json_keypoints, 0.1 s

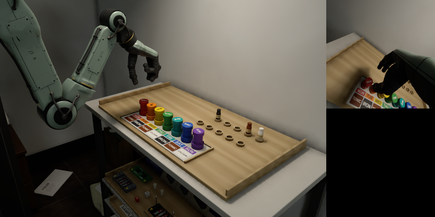R 397 292 175, 0 0 -100, 78 62 0, 50, tips 19 21 149, 31 91 150, 8 91 150, -13 48 80. Base. Camera 485 -733 528, -1 90 -43, 100 1 0
{"arm": {"points": [396.9, 292.0, 294.8, 369.2, 270.0, 174.9, 424.2, 313.7, 174.8], "thumb": [19.0, 21.4, 148.5], "index": [31.1, 90.6, 150.0], "middle": [8.3, 90.9, 149.6], "ring": [-13.2, 48.4, 79.5]}, "base": [0.0, 0.0, 0.000]}

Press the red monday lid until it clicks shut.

{"arm": {"points": [396.9, 292.2, 264.3, 369.4, 270.4, 144.3, 424.4, 314.0, 144.3], "thumb": [19.1, 21.4, 148.6], "index": [31.1, 90.2, 150.0], "middle": [8.3, 90.6, 149.6], "ring": [-13.2, 48.4, 78.9]}, "base": [0.2, 0.0, 0.001]}
